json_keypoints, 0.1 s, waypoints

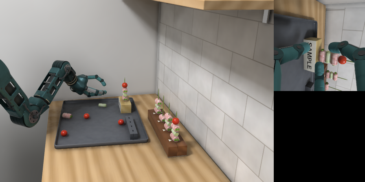R 511 367 93, 92 15 -37, 40 -48 78, 39, tips 0 -28 152, 24 14 153, -24 14 152. Base. Camera 355 -980 587, 22 91 -35, 97 -24 1
{"arm": {"points": [400.6, 348.9, 137.1, 498.8, 381.2, 69.4, 522.2, 352.8, 115.8], "thumb": [0.0, -28.2, 152.3], "index": [24.0, 13.8, 152.5], "middle": [-24.0, 13.8, 152.5]}, "base": [0.0, 0.0, 0.000]}

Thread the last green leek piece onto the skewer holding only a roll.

{"arm": {"points": [400.5, 335.0, 128.7, 499.8, 375.4, 67.3, 521.8, 356.0, 118.4], "index": [23.6, 14.2, 152.4], "middle": [-24.4, 13.7, 152.6]}, "base": [0.0, 0.0, -0.001]}
